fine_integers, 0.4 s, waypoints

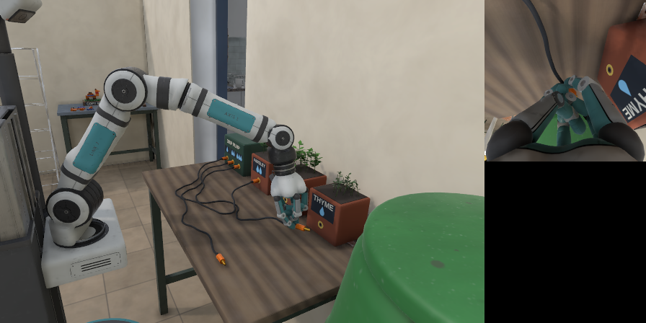R 607 -282 868, 12 -24 -96, 44 -86 27, 23, tips 0 32 89, 8 -1 146, -8 -14 107, 3 -10 124, -11 -2 147. Base. Camera 95 -908 1338, 45 83 -34, 88 -47 2
60698,-28205,86763,27926,6690,897,2286,0,3154,8930,832,-74,14614,-783,-1401,10697,256,-1039,12362,-1065,-182,14679,0,0,0

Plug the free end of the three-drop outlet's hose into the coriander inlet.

61070,-23825,86856,26715,10875,1477,3117,0,2807,10033,-639,100,13709,-1263,-1666,9320,1301,-1769,10577,168,-88,14020,15,-1,-1
